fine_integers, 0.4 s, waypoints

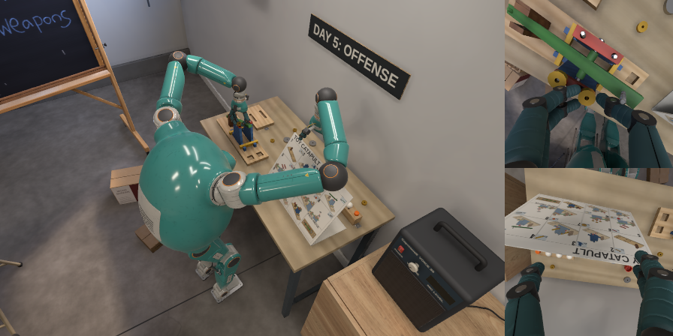R 453 -239 339, 0 0 -100, 0 100 0, 126, tips 0 -75 146, 12 74 147, -12 74 147. L 417 230 179, -1 3 -100, 31 -95 -3, 21, tips 0 19 144, 12 -20 146, -12 -19 146. Base. Camera -309 -760 1204, 42 51 -75, 77 -64 -1
45313,-23901,33895,10,-31383,-60,12610,0,-7490,14558,1151,7365,14673,-1152,7366,14673,41682,22971,17888,-30714,-4824,91,2122,0,1876,14414,1152,-1967,14623,-1152,-1945,14561,0,0,0

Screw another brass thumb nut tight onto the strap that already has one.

45315,-23907,33866,10,-31382,-60,12610,0,-7487,14560,1151,7360,14675,-1151,7360,14675,41569,22977,17754,-31084,381,6,2182,0,1922,14524,1152,-1859,14627,-1152,-1835,14675,-6,5,2
